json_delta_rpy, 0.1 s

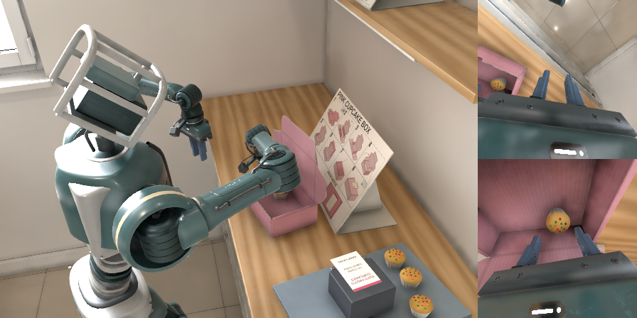R 545 64 72, 37 1 -93, -2 100 0, 66. L 354 240 156, 5 0 -100, -17 99 0, 30. Base. Camera -154 -966 984, 40 74 -55, 86 -51 -7

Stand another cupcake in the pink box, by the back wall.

{"right": {"position": {"x": -5.1, "y": -21.9, "z": 11.3}, "rotation": {"roll": 0.1, "pitch": 0.4, "yaw": -2.3}}}
